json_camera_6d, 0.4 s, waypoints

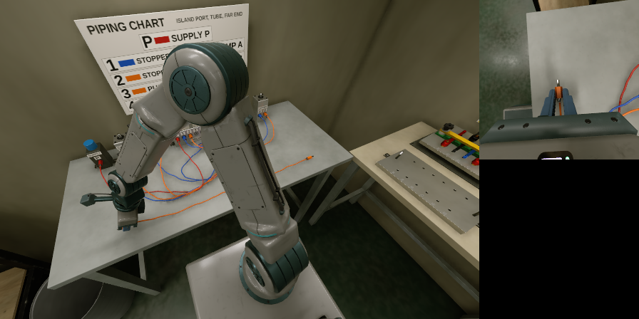R -367 211 595, -38 72 58, -40 -69 60, 13. Base. Head -24 49. Camera 638, 0 -65 -76
{"arm": {"position": [-0.367, 0.211, 0.595], "rotation": [-0.831, 0.005, -0.556, -0.404, -0.694, 0.596], "gripper": 0.013}, "base": [0.000, 0.000, 0.000], "head": [-0.421, 0.859]}

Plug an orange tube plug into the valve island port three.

{"arm": {"position": [-0.329, 0.144, 0.599], "rotation": [-0.896, -0.171, -0.409, -0.154, -0.746, 0.648], "gripper": 0.000}, "base": [0.000, 0.000, -0.001], "head": [-0.421, 0.859]}
